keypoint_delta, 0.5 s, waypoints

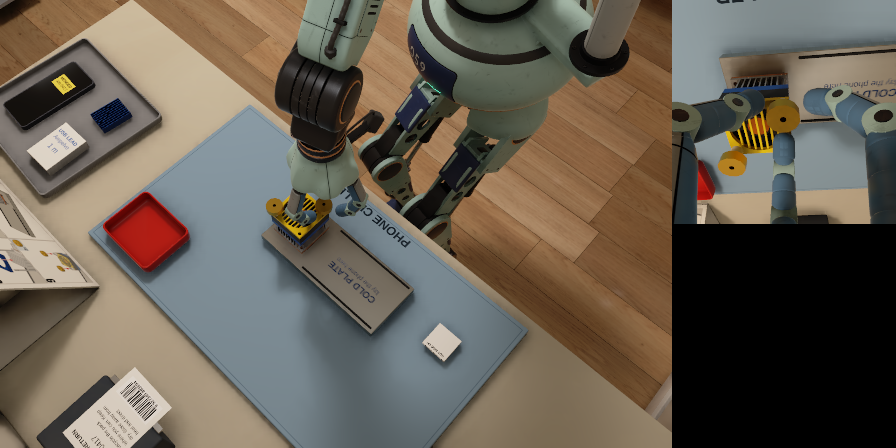R -22 775 432, 0 100 0, 21 0 -98, 33, tips 0 -24 146, 22 12 146, -22 12 146. Base. Camera 888, -1 89 46, 100 1 0

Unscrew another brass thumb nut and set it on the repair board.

R500500500560501480441500520t500499500i500500500m500501500 B500500500
